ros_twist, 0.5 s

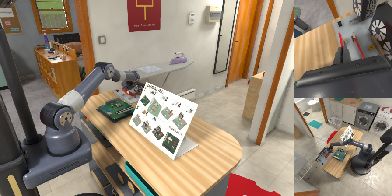R 670 432 92, 5 73 -68, 100 -9 -3, 6. Base. Camera -46 -842 666, 54 73 -42, 80 -60 -2

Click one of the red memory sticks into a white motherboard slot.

twist: {linear: {x: -0.062, y: -0.082, z: 0.027}, angular: {x: -0.01, y: 0.21, z: -0.64}}
gripper: {position: 0.000}
cmd_vel: {linear: {x: 0.000, y: 0.000}, angular: {z: 0.000}}
